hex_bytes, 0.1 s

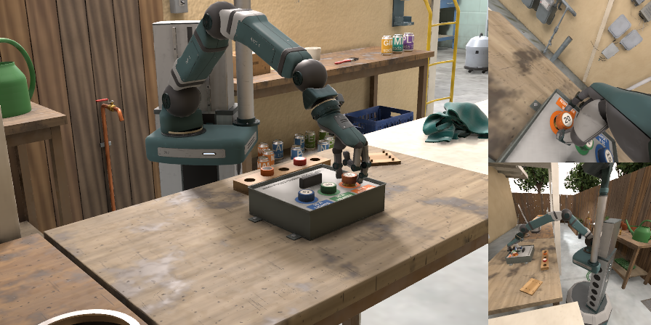R 216 430 1238, -1 100 -1, 60 0 -80, 22, tips 12 21 125, 21 72 125, 7 45 69. Base. Camera 511, -1 30 95, 100 3 0

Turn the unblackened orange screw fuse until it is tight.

800800800800800800E3C7F28177FD80C7ED7FE800800800800800800
